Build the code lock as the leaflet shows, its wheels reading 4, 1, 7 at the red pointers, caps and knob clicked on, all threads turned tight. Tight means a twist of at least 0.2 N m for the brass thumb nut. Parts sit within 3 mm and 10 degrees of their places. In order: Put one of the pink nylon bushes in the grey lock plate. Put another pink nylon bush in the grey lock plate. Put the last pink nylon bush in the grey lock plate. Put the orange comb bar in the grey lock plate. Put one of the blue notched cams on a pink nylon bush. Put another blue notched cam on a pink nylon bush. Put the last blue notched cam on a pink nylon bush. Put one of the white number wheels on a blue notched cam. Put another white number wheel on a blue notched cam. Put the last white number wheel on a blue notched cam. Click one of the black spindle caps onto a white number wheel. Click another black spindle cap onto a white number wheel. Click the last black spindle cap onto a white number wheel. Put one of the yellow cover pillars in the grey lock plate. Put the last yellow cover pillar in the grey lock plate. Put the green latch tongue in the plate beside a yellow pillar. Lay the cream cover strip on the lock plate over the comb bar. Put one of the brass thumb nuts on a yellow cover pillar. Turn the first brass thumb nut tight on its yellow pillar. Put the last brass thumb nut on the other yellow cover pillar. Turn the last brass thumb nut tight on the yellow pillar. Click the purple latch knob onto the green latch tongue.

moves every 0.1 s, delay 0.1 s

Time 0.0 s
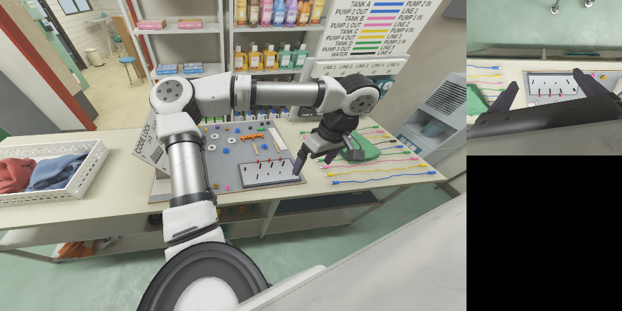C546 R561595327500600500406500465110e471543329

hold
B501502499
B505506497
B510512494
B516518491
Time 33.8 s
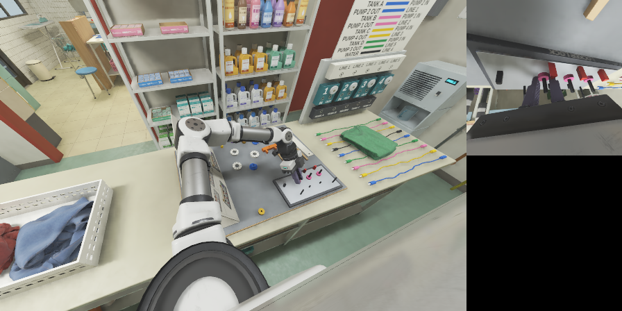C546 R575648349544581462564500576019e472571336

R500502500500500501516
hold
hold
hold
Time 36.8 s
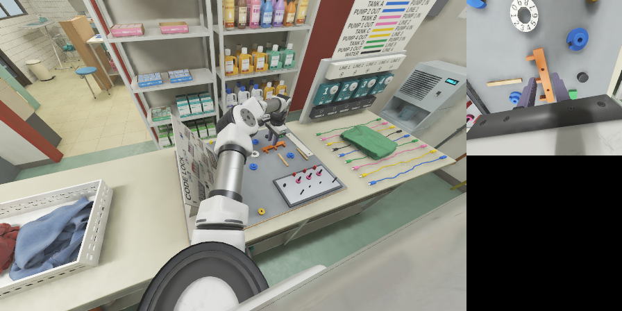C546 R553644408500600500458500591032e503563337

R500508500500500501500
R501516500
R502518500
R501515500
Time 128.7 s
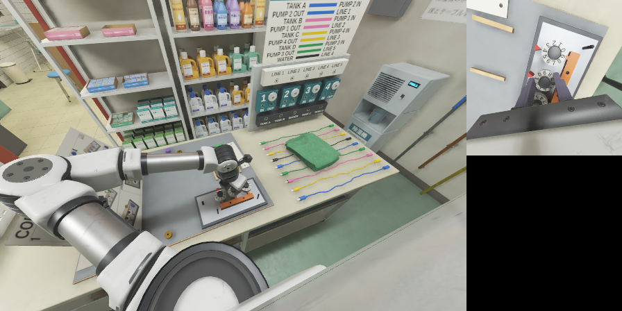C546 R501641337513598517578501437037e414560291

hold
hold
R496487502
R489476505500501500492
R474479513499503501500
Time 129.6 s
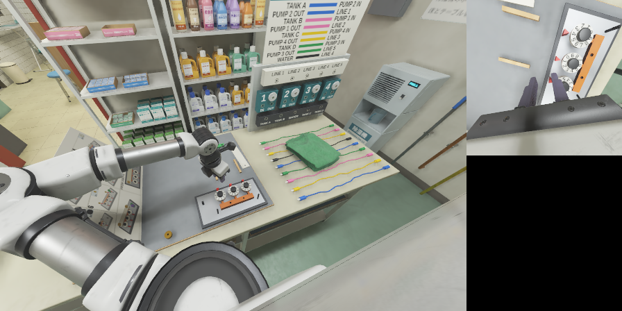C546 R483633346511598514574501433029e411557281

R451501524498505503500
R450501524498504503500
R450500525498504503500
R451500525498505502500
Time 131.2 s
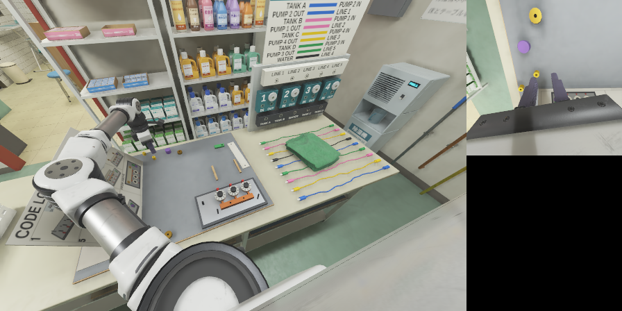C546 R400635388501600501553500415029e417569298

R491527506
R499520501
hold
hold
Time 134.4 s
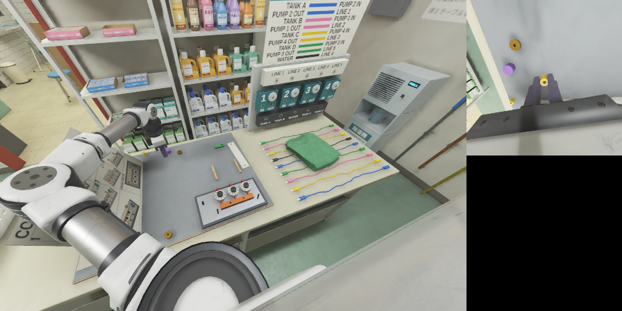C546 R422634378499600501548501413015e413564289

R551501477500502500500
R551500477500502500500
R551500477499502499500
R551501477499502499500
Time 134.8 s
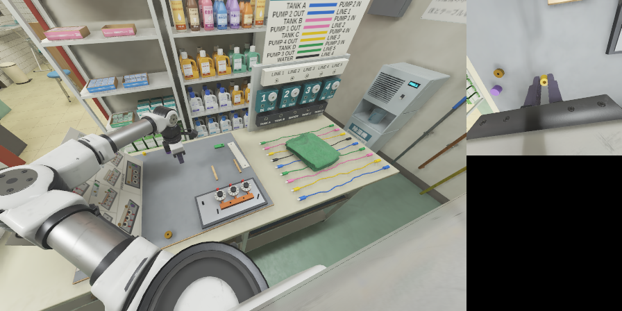C546 R443634369499600501546501411015e412561285

R551501477
R550500478500502499500
R550500478500502499500
R550500478500502500500
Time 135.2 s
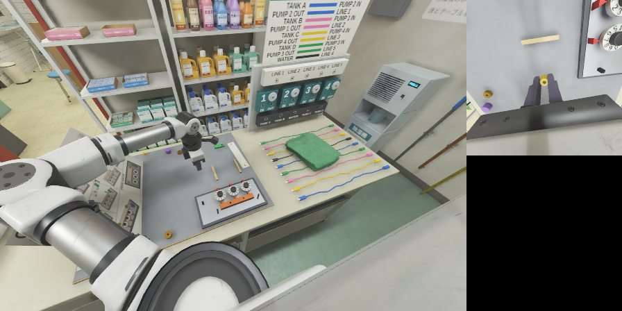C546 R464635359499600501543501410015e413558287

R550500477499502500500
R550500477499502500500
R549500477500502499500
R549500478500502499500
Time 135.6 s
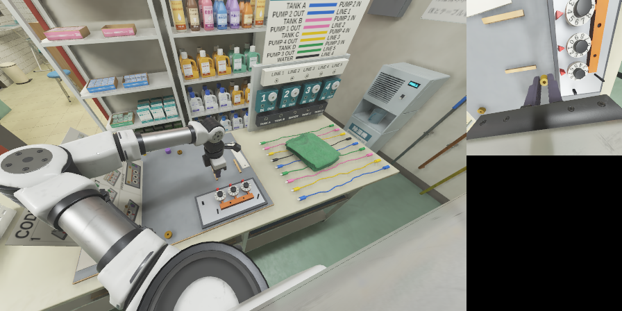C546 R485635349499600500541501409015e418556294

R550500478500502500500
R550500478499502500500
R550501477499502500500
R548502478500502499500
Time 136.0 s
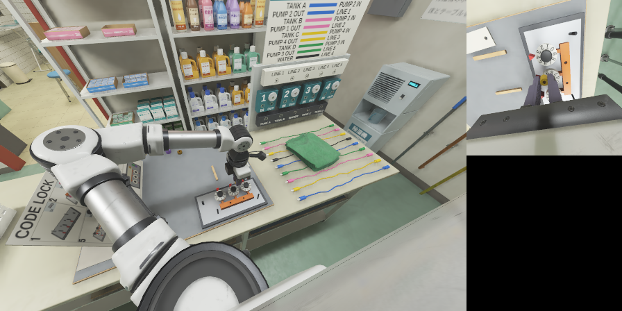C546 R506635339499600500538501408015e426554305

R541503481
R532503485500501500500
R518502492
hold
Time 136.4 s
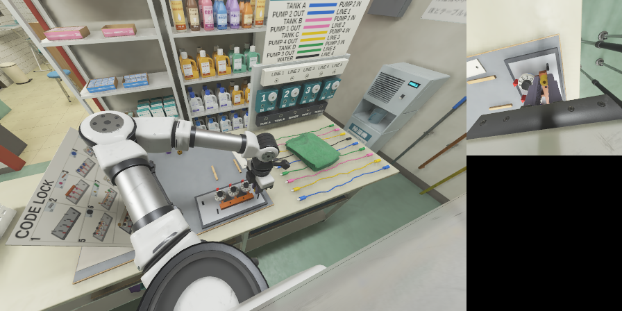C546 R524636331499600500536501407015e438554317

R500500500
R500500500
R501501500
R501505500
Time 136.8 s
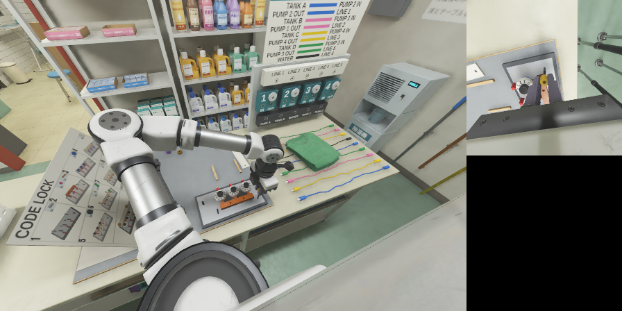C546 R525636330499600500536501407015e440554318

R501510500
R500510500
R500508500
R500510500500500499500
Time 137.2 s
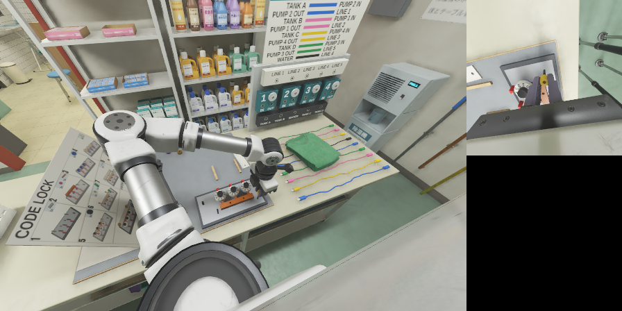C546 R526639330499600500536500407015e440556319

R500514500
R500517500
R500517500
R500515500
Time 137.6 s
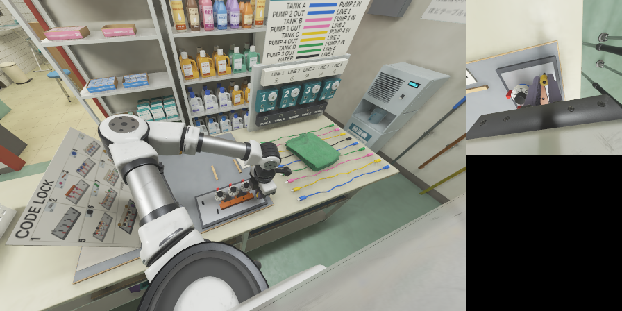C546 R526644330500600500536500407015e440559320

R500510500
R500505500
hold
hold
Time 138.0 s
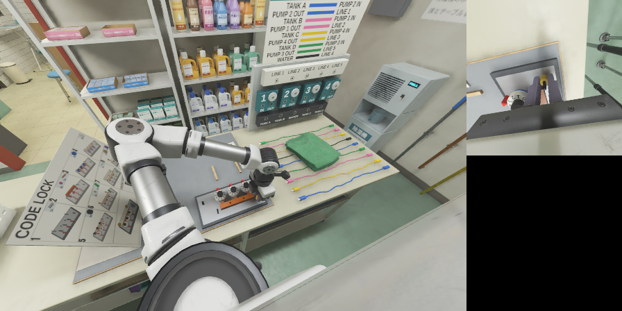C546 R526649330500600500536500407015e441561321

R500501500500501500515
hold
hold
hold
hold
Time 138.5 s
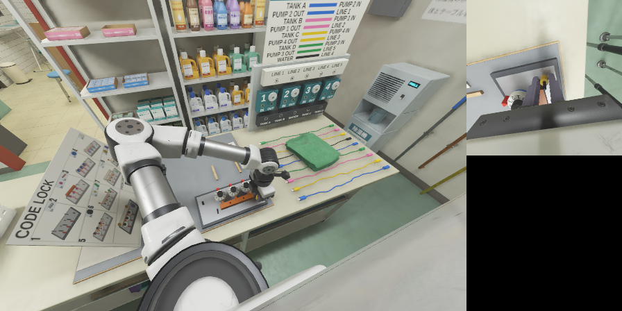C546 R526649330500600500535500406026e441561321

R500500499
hold
hold
hold
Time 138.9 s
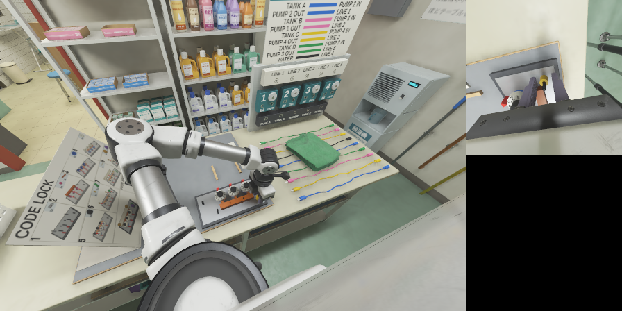C546 R526649330500600500535500406030e441561321

R500484501
R496468502500500501500e493484491
R480467509500502502500e483484482
R463477517500505502500
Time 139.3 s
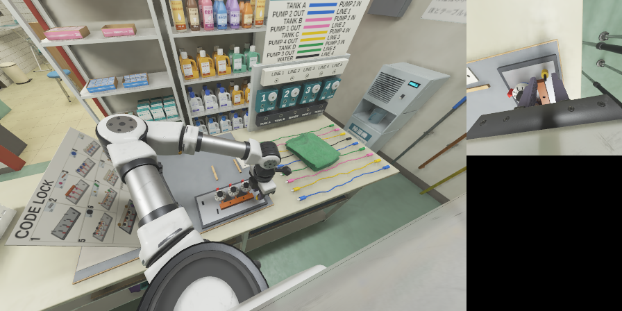C546 R524640331499600500535501406030e440558319

R452488522501506503500
R449495523501507504500
R448499523501507504500
R448500524500507504500
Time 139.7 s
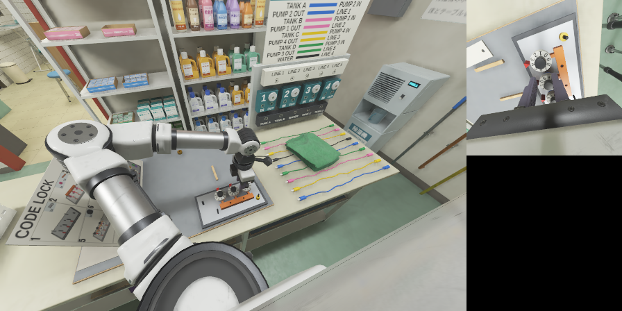C546 R504636340495600502526503403030e428554307

R448500524500507504500
R448500524501507504500
R447500524501507504500
R447500524501507504500
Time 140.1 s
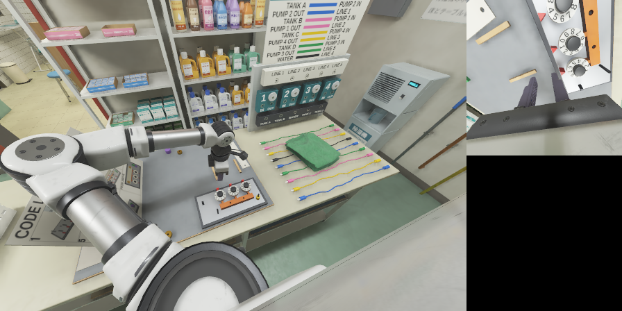C546 R482636351490599503516505401030e420553297

R448500523501507504500
R448500523500507504500
R448499524500507504500
R448499524500507504500
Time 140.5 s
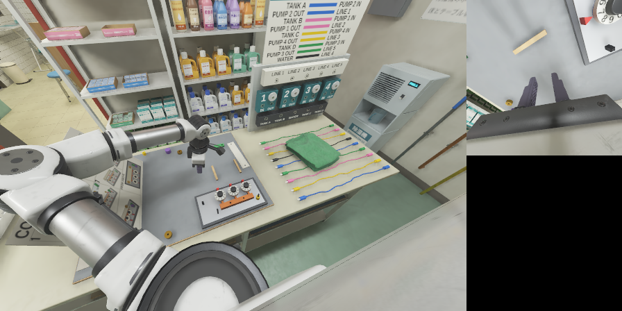C546 R460636361485599505505505400030e416554290

R448500524501507504500
R448500524501507504500
R448499524500507504500
R448499524500507504500
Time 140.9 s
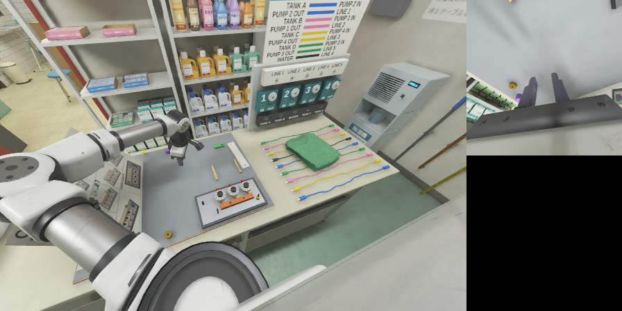C546 R438636371481598507494506400030e414555287

R448499524500507505500
R448499524500507505500
R449499524500507504500
R449500524500507504500
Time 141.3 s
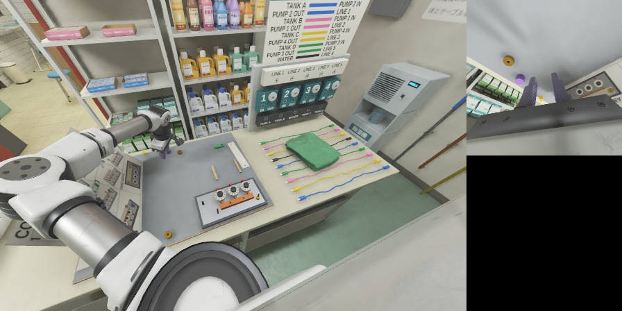C546 R416635381476597508484504401030e414558289

R448500525500507505500
R448502525500507505500
R449505525500507505500
R452509524500507505500
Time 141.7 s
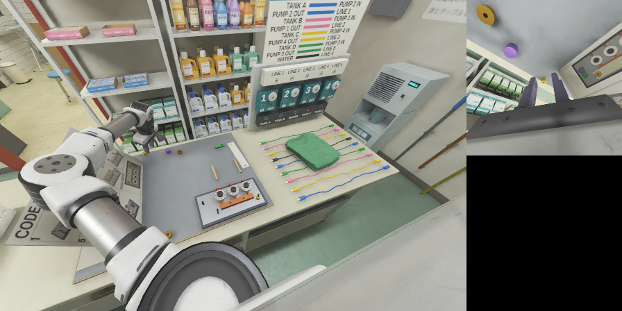C546 R394636391471595510474502403030e417564296

R462515519500505504500
R474520513500503503500
R487515507500502502500
hold
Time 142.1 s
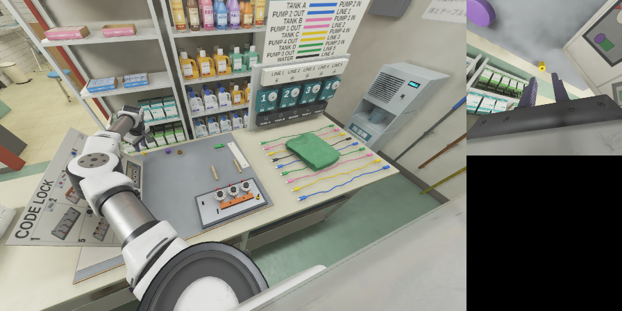C546 R379643398468594510468500405030e423573305

hold
hold
R501507501
R501514501
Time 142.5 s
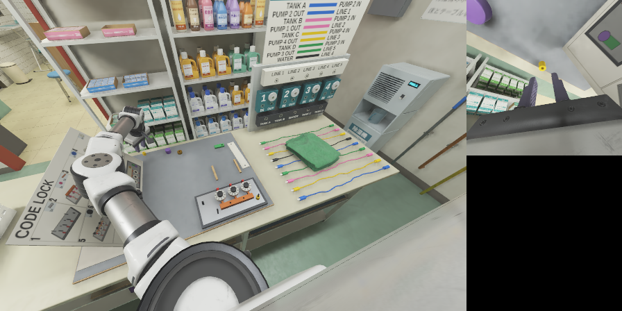C546 R379643398467594511467500406030e423574306

R501516501
R500514500
R500512500
R500511500
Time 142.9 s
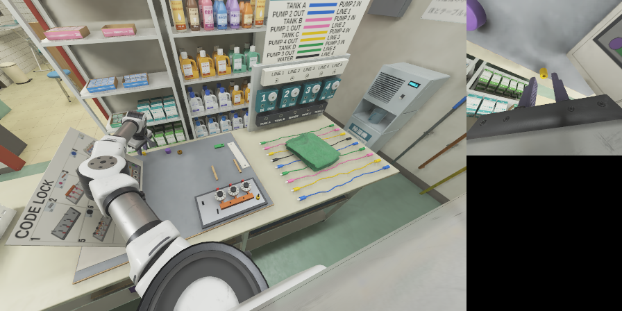C546 R379650398467594511467500406030e424577307

R500508500
R500503500
hold
R500499500500500500478
